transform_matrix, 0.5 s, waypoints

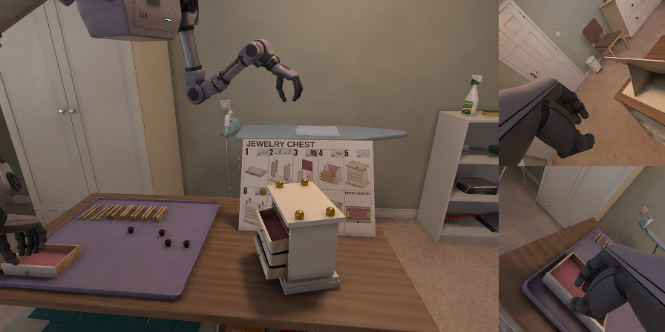R -52 -486 889, 0 0 -100, -43 90 0, 17, tips 15 31 125, 22 63 125, 5 62 126, -12 63 121, -31 63 109. L 447 299 1191, 11 6 -99, -99 8 -10, 25, tips 15 -27 124, 22 -67 125, 5 -66 125, -13 -67 122, -32 -68 110. Base. Camera 693 -829 1329, -33 88 -35, 94 34 -2
right matrix: -0.902 -0.433 0.000 -0.052 -0.433 0.902 0.002 -0.486 -0.001 0.002 -1.000 0.889; gripper: 0.017; thumb: 0.015 0.031 0.125; index: 0.022 0.063 0.125; middle: 0.005 0.062 0.126; ring: -0.012 0.063 0.121; little: -0.031 0.063 0.109
left matrix: -0.071 -0.992 0.105 0.447 -0.995 0.078 0.064 0.299 -0.072 -0.100 -0.992 1.191; gripper: 0.025; thumb: 0.015 -0.027 0.124; index: 0.022 -0.067 0.125; middle: 0.005 -0.066 0.125; ring: -0.013 -0.067 0.122; little: -0.032 -0.068 0.110
base: 0.000 0.000 0.000

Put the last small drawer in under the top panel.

right matrix: -0.902 -0.431 0.000 -0.051 -0.431 0.902 0.002 -0.486 -0.001 0.002 -1.000 0.854; index: 0.022 0.063 0.126; ring: -0.013 0.063 0.121
left index: 0.022 -0.067 0.126
